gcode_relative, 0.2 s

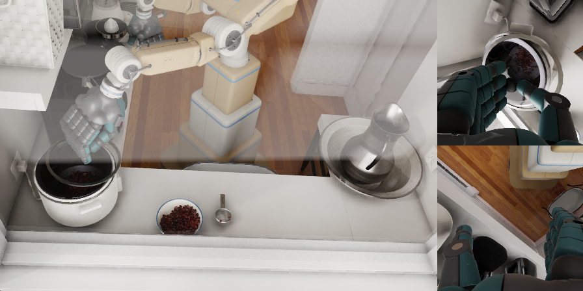R 305 -243 42, 0 0 -100, 0 100 0, 156, tips 0 -96 181, 43 93 184, 14 93 184, -14 93 184, -43 93 184. L 840 198 238, 51 -2 -86, -86 5 -51, 20, tips 0 27 178, 43 -19 184, 14 -19 184, -14 -19 184, -43 -19 184. Camera 1168 919 1166, -51 -40 -76, -72 69 12

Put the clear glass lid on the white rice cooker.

T1 G91 G1 X0.6 Y0.0 Z-0.2
T2 G91 G1 X0.8 Y0.2 Z1.4 A0.0 B0.0 C0.0 S21.3
T2 M100 (thumb) 0.0 11.1 2.5
T2 M100 (index) 0.0 -7.3 2.1
T2 M100 (middle) 0.0 -9.3 3.1
T2 M100 (ring) 0.0 -7.8 2.6
T2 M100 (little) 0.0 -7.3 2.1
